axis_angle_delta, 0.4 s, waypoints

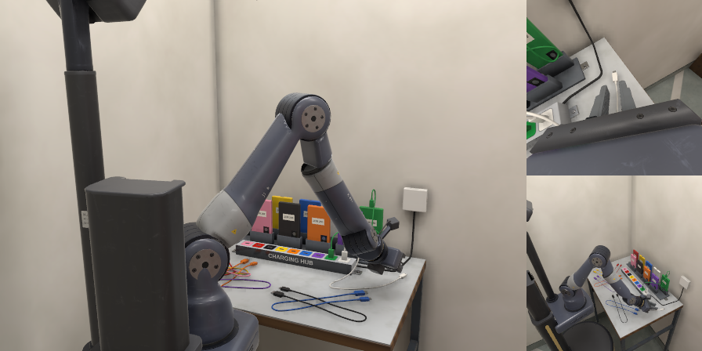R 470 -394 51, 72 -37 -59, -45 -89 0, 21. Base. Camera -804 -391 590, 94 27 -22, 27 -96 -1

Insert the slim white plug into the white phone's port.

position: 4.2 -2.2 -3.6; rotation: 0.03 0.01 -1.00 3.2
base: 0.0 0.0 0.0
